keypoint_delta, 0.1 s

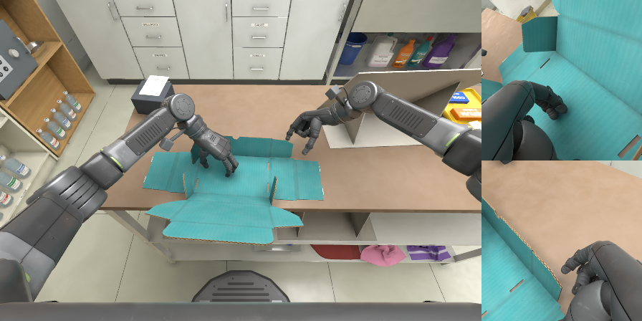R 173 542 441, -43 78 -46, -43 28 86, 47, tips 15 4 125, 15 90 126, 6 43 74, -10 40 66, -21 39 59. L -73 597 384, -2 100 -6, -94 0 33, 60, tips 15 -8 124, 24 -84 125, 7 -83 124, -10 -40 65, -22 -39 58. Base. Head 0 55. Camera 1453, 0 82 57, 100 0 0

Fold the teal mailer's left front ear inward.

R502536491500491488494500502t500494500i500504498m500501501r501500500l500500501 L499508500494500499503501497t500499500i500499500m500498501r500500500l500500499 B500500500
